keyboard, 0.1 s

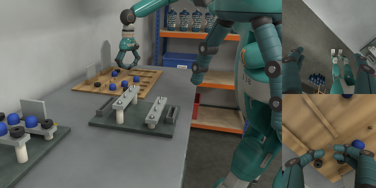R -57 295 1098, 0 100 1, -79 1 -61, 19, tips 0 -18 130, 12 17 131, -12 17 131. L 121 104 280, 0 100 0, -42 0 91, 126, tips 0 75 145, 12 -74 147, -12 -74 147. Base. Camera 1180, 1 36 93, 100 -2 0

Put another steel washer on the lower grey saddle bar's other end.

R> f3
